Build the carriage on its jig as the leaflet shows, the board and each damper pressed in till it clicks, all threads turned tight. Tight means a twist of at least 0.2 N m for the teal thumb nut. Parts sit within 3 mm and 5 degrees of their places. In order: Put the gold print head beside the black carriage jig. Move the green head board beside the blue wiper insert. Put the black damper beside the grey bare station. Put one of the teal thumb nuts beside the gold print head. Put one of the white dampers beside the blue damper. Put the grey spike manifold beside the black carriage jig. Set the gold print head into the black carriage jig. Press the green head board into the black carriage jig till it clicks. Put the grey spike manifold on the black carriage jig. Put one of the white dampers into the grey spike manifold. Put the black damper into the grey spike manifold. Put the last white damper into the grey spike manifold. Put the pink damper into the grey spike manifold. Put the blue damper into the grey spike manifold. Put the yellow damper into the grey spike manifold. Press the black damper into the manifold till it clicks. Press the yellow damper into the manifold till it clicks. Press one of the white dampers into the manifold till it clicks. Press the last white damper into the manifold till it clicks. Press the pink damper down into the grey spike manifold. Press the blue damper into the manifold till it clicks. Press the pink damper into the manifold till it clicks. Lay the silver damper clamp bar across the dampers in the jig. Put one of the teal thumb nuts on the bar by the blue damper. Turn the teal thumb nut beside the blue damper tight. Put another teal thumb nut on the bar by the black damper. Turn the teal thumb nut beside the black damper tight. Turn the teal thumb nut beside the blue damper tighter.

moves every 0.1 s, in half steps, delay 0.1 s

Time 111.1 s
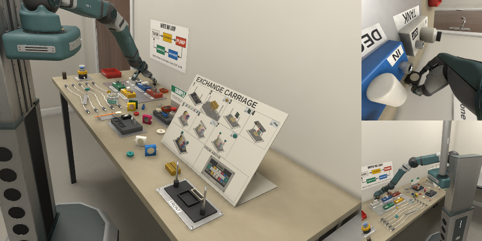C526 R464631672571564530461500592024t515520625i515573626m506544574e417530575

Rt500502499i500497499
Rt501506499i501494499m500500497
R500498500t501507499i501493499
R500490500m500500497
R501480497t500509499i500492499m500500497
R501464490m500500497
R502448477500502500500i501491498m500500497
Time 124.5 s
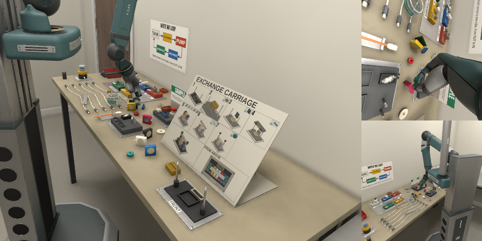C526 R460617534538584461520534592013t515526624i516561626m507545562e449474534

R545504381504538483500
R541504379503538482500
R537506379501538480500
R533508377500538478500
R528508377497536476500
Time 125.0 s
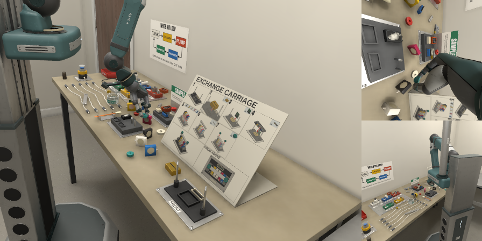C526 R472618500534580450559524577013t515526624i516561626m507545562e463483502

R525508377497534476500
R522512379494534475500
R519514378491532475500
R519518378491530475500
R516524380489530476500
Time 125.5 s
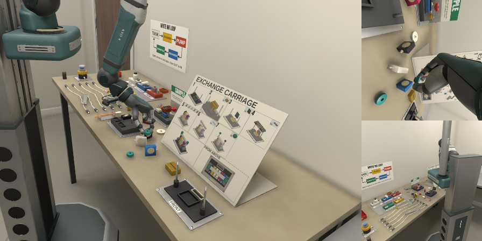C526 R478621469532570436583511554013t515526624i516561626m507545562e465495475

R512532390489526479500
R511540405488520481500
R507544436491514487500
R503542465495508492500t502509498
R502526485
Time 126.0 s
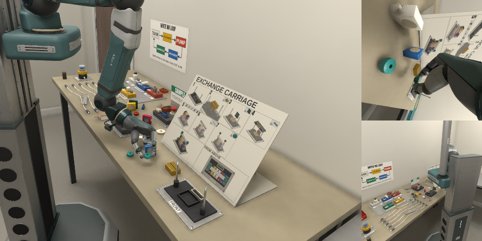C526 R481629446530560426593501538013t515526624i516561626m507545562e462509462

R500510496
hold
hold
R502510499501500502500
R501518497
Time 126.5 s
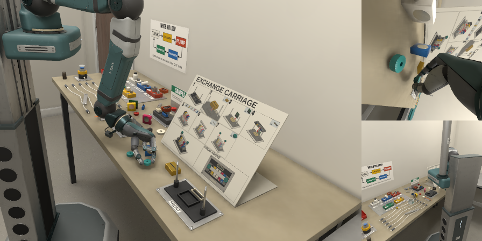C526 R481632444530559425593500537013t516526625i516561626m507545562e462513460

R499518498501500502500
R500514500
R500510500
R500508500
hold
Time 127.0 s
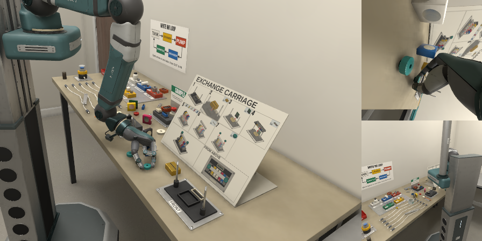C526 R481636444529559425593501536013t516526624i516561626m507545562e461516460

hold
Rt501507499i501493498
R500500500t500502500i500498500
R500498500t500499500i500501500
R502496499t500497500i500503500
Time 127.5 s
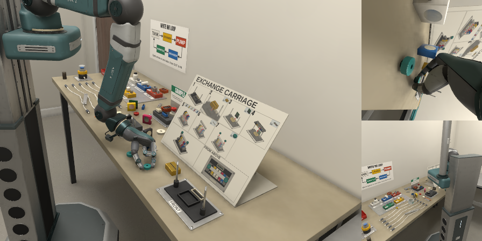C526 R481636444529559425593501536014t515525625i516562626m507545562e461516460

R502492499t500495500i500505500
R500484500503500501500i500508499m500499505
R502468499510506501500t500499499i500505499m500498507
R505452497523514502500t500503499m499499508
R507450493543526504500t500504500m499499507
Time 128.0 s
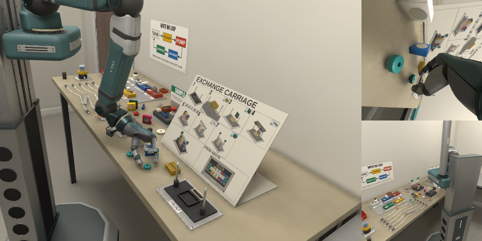C526 R481631444526564428594499533021t515521624i516569625m507544568e461511460

R510452489555538505500
R510456486561546506500m500500502
R512460485562550508500i499499500m500500502
R513462487560554512500
R510466486556556514500
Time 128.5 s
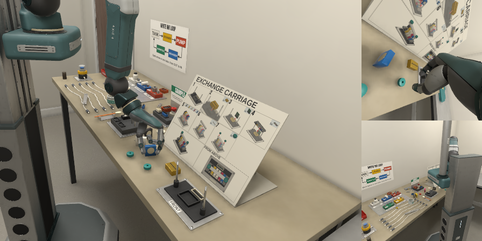C526 R483621442500593464600497493017t515525625i515570625m506543574e455485459

R509470487551556513500
R507474488542552514500
R505480490531542511500
R505486492522530508500
R501494497510516505500
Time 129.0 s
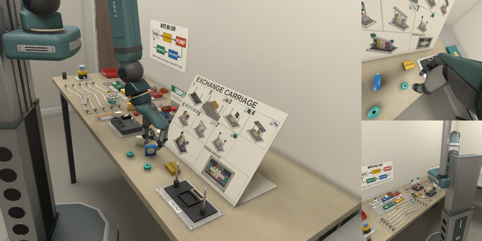C526 R485614441483598507586518452017t515525625i515569625m506543574e448472459

hold
R500500500
R500500500500500500500
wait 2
B494500500
B484500500
B472500500
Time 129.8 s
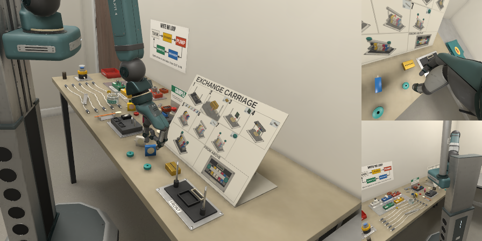C526 R484613441482598511583521449017t515525625i515569625m506543574e446471459

B462500500
B453500499
B446500499
B440500499
B435500500
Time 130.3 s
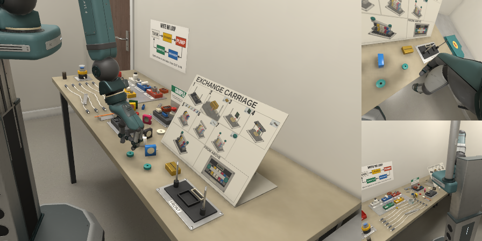C526 R463613437482598511583521449017t515525625i515569625m506543574e425471456

B433500500
B434500500
B436500499
B441500499
B447500500
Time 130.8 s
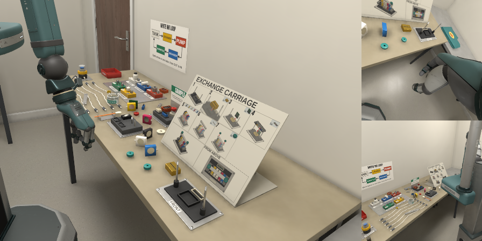C526 R424613431482598511583521449017t515525625i515569625m506543574e384471449

B455500500
B464500500
B475500500
B486500500
B495500502
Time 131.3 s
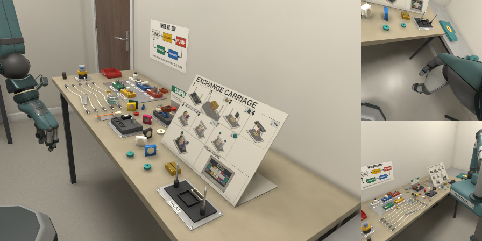C526 R404613428483598511583521449017t515525625i515569625m506543574e366471447

B500500510
B501500522
B500500536
B500500547
R501500502 B500500556
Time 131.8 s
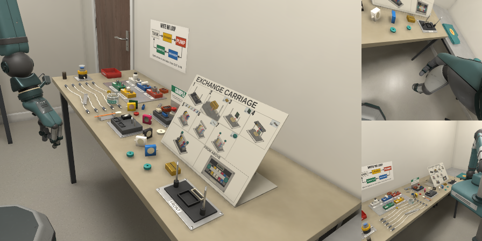C526 R407613435482598510586521454017t515525625i515569625m506543574e368471452

B500500564
R501500502 B500500571
B500500575
B500500577
B500500576
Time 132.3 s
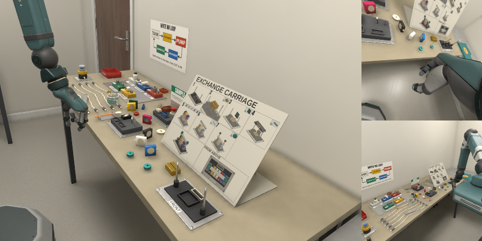C526 R416613466480598505595521476017t515525625i515569625m506543574e374471472

B500500574
B500500570
B500500564
B500500556
B500500546
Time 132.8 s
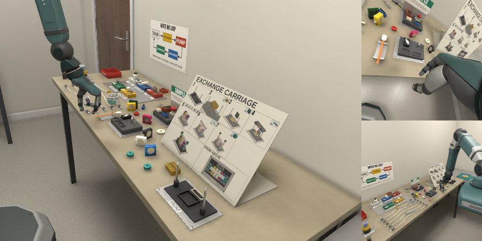C526 R415613500479598500598521503017t515525625i515569625m506543574e374471495

B500500535
R499500498 B500500523
B500500511
R502500499 B505500502
B514500499
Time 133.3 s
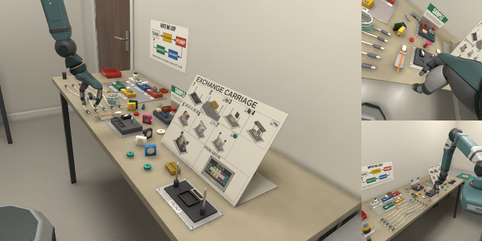C526 R412613514479598497597521514017t515525625i515569625m506543574e372471505

B526500499
R502502503 B537500500
B546500500
B554500501
B560500501
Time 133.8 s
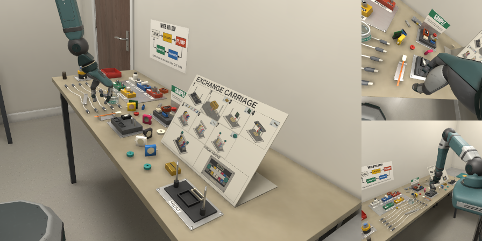C526 R423613526480598497597521514017t515525625i515569625m506543574e382471516

B564500501
B566500501
B566500501
B563500501
B558500501
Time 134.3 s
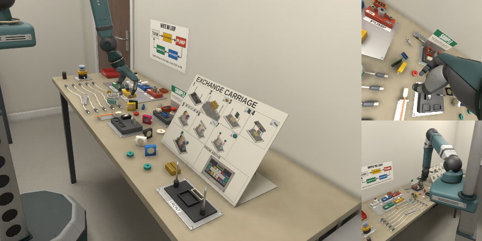C526 R448613554479598497597521514017t515525625i515569625m506543574e409471547

B551500500
B543500500
B534500500
B523500501
B511500500
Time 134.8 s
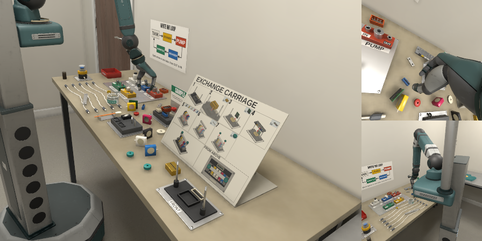C526 R463613571479598497597521514017t515525625i515569625m506543574e422471561

hold
hold
hold
hold
hold
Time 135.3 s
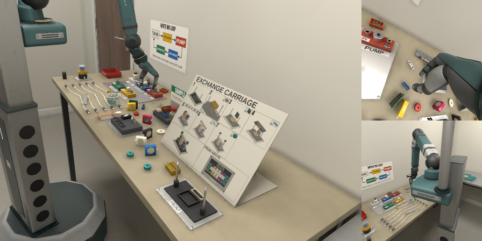C526 R465613573479598497597521514017t515525625i515569625m506543574e424471563

hold
R521482503500496496500t500499500
R546466509498492489500
R571450511496490483500
R586442509497488481500
